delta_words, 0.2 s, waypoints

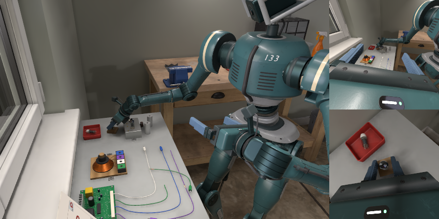R -289 720 1176, -64 75 17, 26 1 97, 37. L 131 355 601, -45 8 89, 88 23 43, 110. Base. Camera 757, 0 47 88, 100 0 0

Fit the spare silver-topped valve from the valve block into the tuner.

R up 1 close 23 B500500500
